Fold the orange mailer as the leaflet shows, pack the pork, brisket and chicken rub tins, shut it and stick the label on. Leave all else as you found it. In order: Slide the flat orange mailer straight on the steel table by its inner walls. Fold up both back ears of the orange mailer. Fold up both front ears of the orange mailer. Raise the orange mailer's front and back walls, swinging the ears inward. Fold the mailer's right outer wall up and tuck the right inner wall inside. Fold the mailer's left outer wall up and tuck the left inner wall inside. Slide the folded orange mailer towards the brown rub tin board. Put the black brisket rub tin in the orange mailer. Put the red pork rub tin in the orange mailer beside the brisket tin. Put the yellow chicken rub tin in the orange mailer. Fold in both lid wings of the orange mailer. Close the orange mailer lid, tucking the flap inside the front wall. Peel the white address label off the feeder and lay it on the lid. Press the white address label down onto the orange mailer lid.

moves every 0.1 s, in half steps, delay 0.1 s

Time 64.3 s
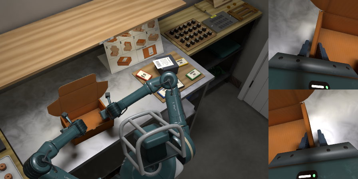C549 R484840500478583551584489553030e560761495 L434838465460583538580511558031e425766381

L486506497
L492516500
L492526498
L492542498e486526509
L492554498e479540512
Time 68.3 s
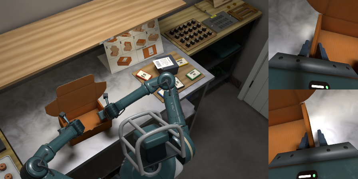C549 R481840498479583551584490552030e557762494 L431837465460582541581511558030e422770378

L494516492
L490510490
L485504486
L486506491
L492512498
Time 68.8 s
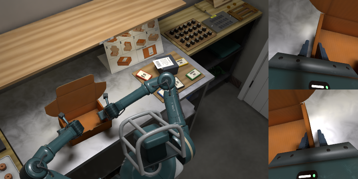C549 R481840498479583551585489552030e557762494 L430837463460583540581511558030e422770377

L494520499e500500502
L494528499e499502504
L494540499e496512509
L494550499
L494550499
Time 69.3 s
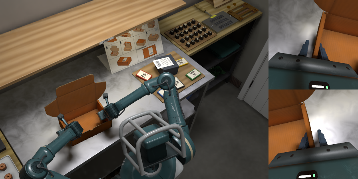C549 R481840498479583551585489552030e556762494 L429839463460582540581511558030e422770377

hold
hold
hold
R502506500e498492491 L495518503
R502496498502500500500 L499494506503500507500
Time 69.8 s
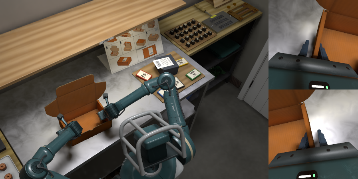C549 R481840498479583551585489552030e556762494 L430839463463584539581509557030e422770377

R498494498495500503500 L499488512504502501500
R492496498487498505500 L503492515504502491500
R488500499483496504500 L506498512500502484500
R488500497483496504500 L506500510498504483500
R494500499489498502500
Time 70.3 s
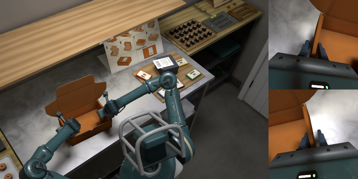C549 R480839498477587543584496554030e560763496 L431838465470587538583504556030e421771377

R498500500496500501500 L502500502
L500500500500500498500
hold
L500500500500500500500
R500502500500500500479 L500500500500500500479
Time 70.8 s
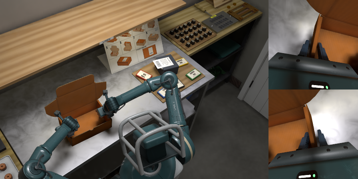C549 R479839497476589538584500555030e561764497 L431838466475589538583500555030e421772376

hold
R500500500 L502500500
R508500512500496500500 L512500509500498500500
R516500528500494500500 L526500522500494500500
R520500537500494500500 L532500530500494500500
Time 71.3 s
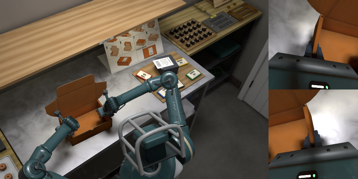C549 R480839498475589538583499555010e562764498 L432838466474589538583500556010e421772377

R519500535500494500500 L530500529500494500500
R512500521 L519500517
L508500508
hold
hold
